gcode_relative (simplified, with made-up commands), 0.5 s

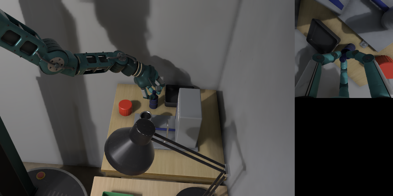R 477 403 866, 28 22 -93, -89 -29 -34, 16, tips 0 -16 153, 14 8 152, -15 8 153. Base. Camera 686 -498 1804, -18 67 -72, 96 28 3

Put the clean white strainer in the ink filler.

G91 G1 X-5.1 Y-12.4 Z26.9 A4.2 B-0.3 C-6.2 S32.1
M100 (thumb) 0.0 -6.5 0.0
M100 (index) 6.4 3.5 0.0
M100 (middle) -6.5 3.6 0.0
